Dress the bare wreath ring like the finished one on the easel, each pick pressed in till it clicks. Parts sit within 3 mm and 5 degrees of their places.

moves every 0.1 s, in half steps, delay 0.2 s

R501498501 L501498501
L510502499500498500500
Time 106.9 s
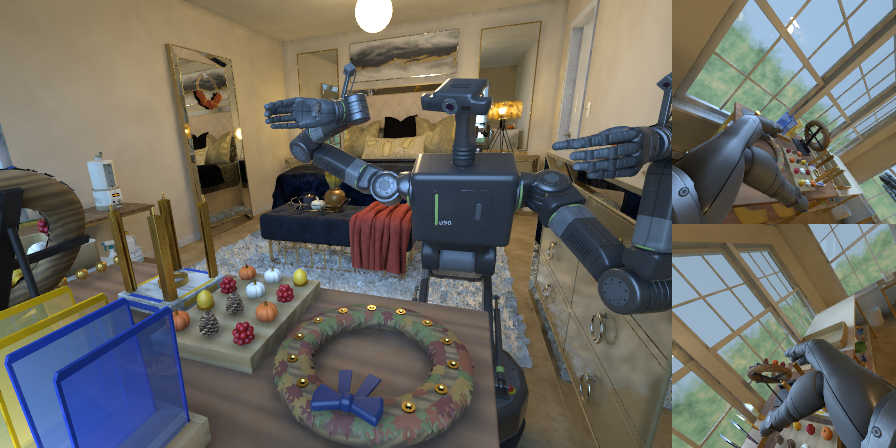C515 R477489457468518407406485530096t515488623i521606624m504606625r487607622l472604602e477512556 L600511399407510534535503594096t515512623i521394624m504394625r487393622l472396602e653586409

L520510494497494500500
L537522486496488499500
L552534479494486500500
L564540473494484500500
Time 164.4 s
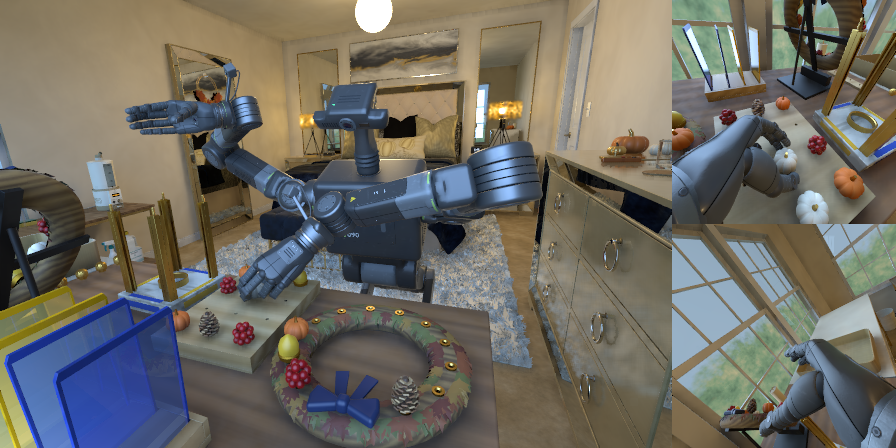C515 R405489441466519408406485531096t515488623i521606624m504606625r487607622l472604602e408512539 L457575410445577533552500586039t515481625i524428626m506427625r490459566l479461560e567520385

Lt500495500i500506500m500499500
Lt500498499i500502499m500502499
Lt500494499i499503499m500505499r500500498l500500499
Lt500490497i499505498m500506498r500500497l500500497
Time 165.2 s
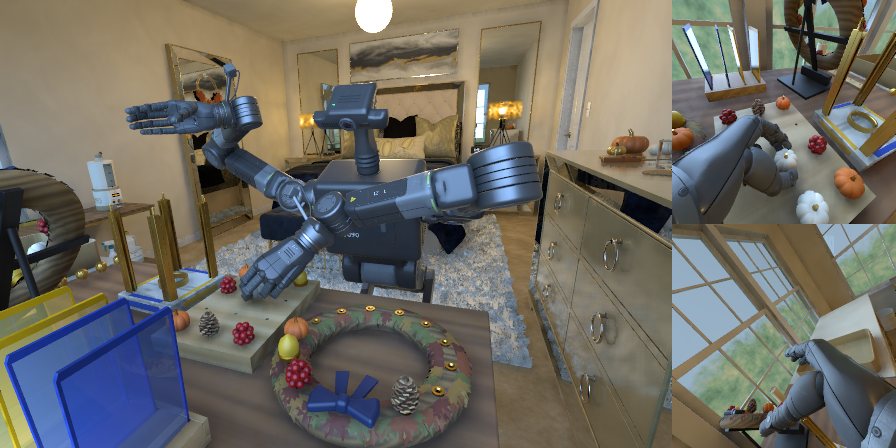C515 R405489441466519408406485531096t515488623i521606624m504606625r487607622l472604602e408512539 L457575410445577533552500586031t515477624i524433625m507430625r490459563l479461557e567520385

L501468502i500505499r500500497l501499498
L503458501l500500498
L503450501t500491499r500500497l500500498e509466513
L511444495500498500500l500500498e515460517
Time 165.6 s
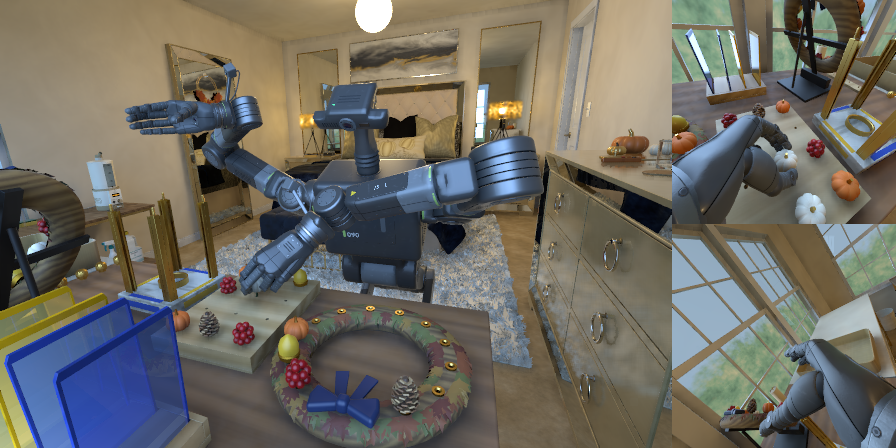C515 R405489441466519408406485531096t515488623i521606624m504606625r487607622l472604602e408512539 L457570410445577533552500586029t516476624i524434625m507431625r490459560l479459554e568517386

L520440487500494500500i499505499m499504499r500499498l500500498e527458518
L534446478501488502500t500490498m499505499l500499498
L546460467501478502500i499506499m500506499r499499498
L554474461500470500500
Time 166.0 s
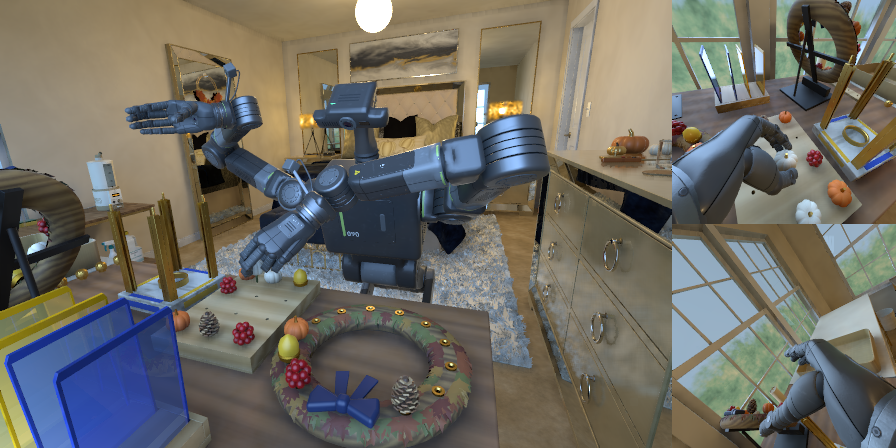C515 R405489441466518408406485531096t515488623i521606624m504606625r487607622l472604602e408512539 L459561408444577532549500587027t515475624i524435625m506431625r490459558l479460552e571511388

L558486459500464500500t501489498r499499499e539482511
L559494461500462500500r500498499
L559498461500460500500
L559496458499460498500
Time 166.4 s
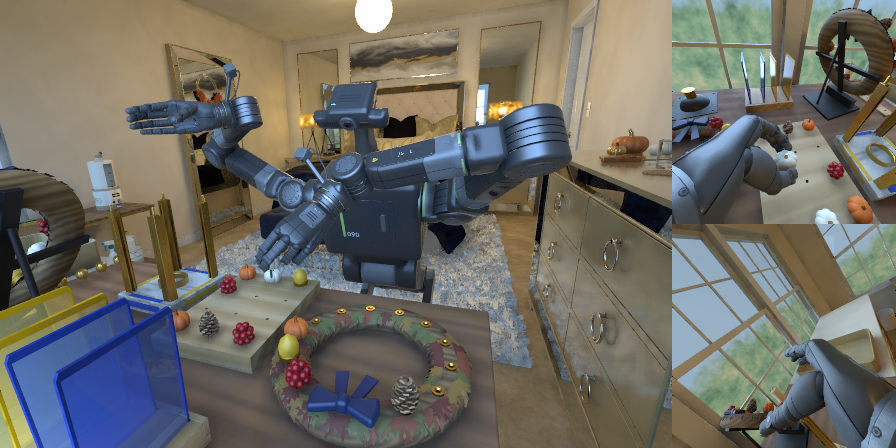C515 R405489441466519408406485531096t515488623i521606624m504606625r487607622l472604602e408513539 L470557399438576518528500596026t516475624i523436625m507432625r490458556l478459551e581507391

L559498458499458498500
L559504461500458500500e516486510
L555512463500460500500
L548520466500464500500
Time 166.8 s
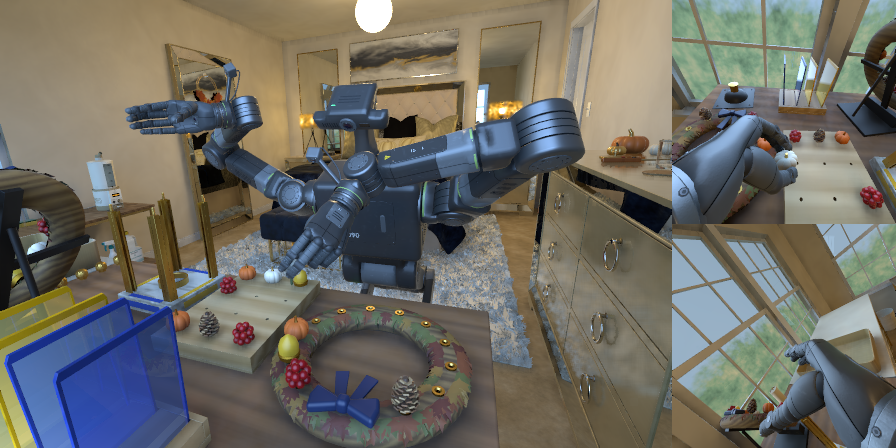C515 R405489441466518408406485531096t515488623i521606624m504606625r487607622l472604602e408513539 L480556392436577503504500600025t516474624i523436625m507432625r490457556l478459551e585506392

L540530473499468498500
L527534482500474500500
L517534489500484500500
L509528495
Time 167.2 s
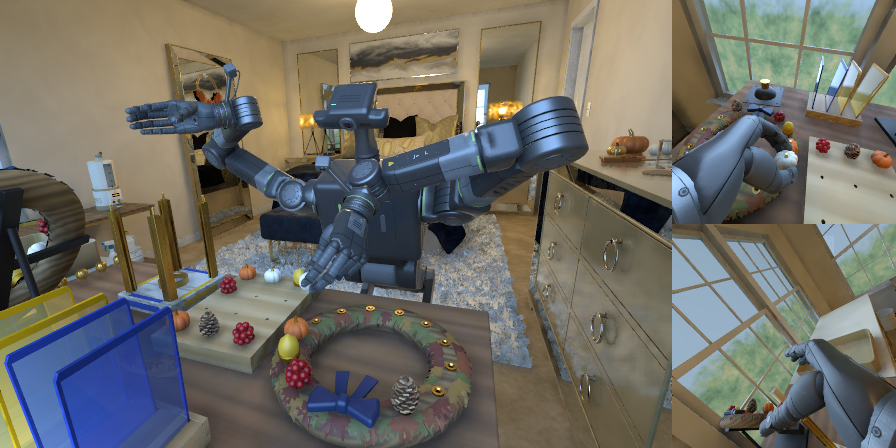C515 R405489441466519408406485531096t515488623i521606624m504606625r487607622l472604602e407512539 L488561385437577488481500598025t516474624i523436625m507433625r490457556l478459551e586505392

L506520499e494506496
L504512503
hold
L501500502500498500500
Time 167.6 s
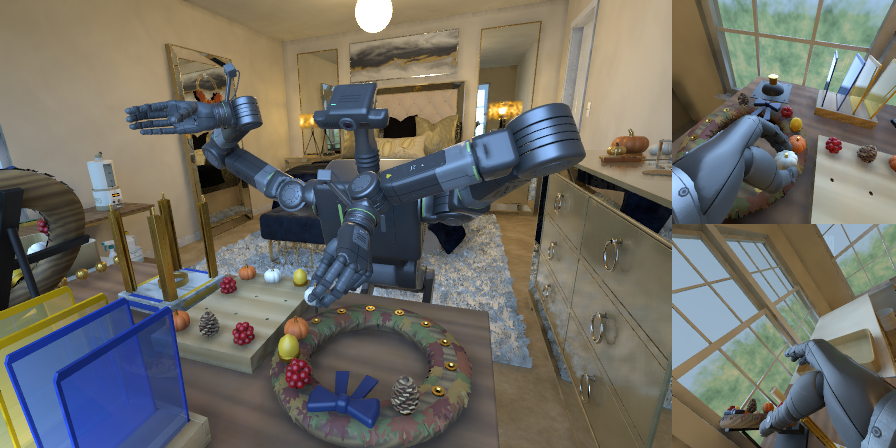C515 R405489441466519408406485531096t515488623i521606624m504606625r487607622l472604602e407512539 L490566384437576485476500597025t516474624i523436625m507433625r490457556l478459551e584508390

Lt499491498m499505498
hold
hold
hold
